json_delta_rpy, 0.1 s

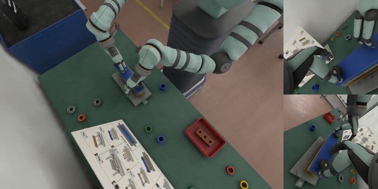R 563 -39 957, 0 -4 -100, 12 99 -4, 59, tips 14 1 104, 20 72 105, 6 72 105. L 581 101 957, 0 0 -100, -100 -10 0, 60, tips 12 1 104, 20 -72 105, 6 -72 105. Base. Camera 695 349 1560, -19 -31 -93, -79 61 -5

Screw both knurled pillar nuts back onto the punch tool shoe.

{"right": {"position": {"x": -0.2, "y": -0.4, "z": 0.1}, "grip": 0.54, "thumb": {"thumb_x": -0.8, "thumb_y": 2.2, "thumb_z": -0.3}}, "left": {"grip": 0.55, "thumb": {"thumb_x": -0.4, "thumb_y": -1.2, "thumb_z": 0.0}}}
